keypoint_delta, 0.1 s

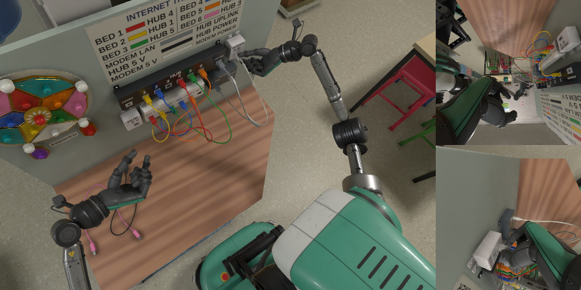R 149 748 644, -100 3 4, 3 100 5, 0, tips 18 37 123, 16 57 125, 6 45 62, -10 43 55, -22 42 51. L -130 659 239, 39 -32 86, -58 -81 -4, 17, tips 15 -25 125, 16 -69 125, 6 -43 74, -10 -40 66, -21 -39 60. Base. Camera 1099, 9 92 39, 100 -9 0

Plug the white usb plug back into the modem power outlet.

R495499508499500500499500500t505538478i510459473m500500501r500500500l500500500 L499501501497496500502503501t501501500i500500500m500500499r500500499l500500500 B500500500
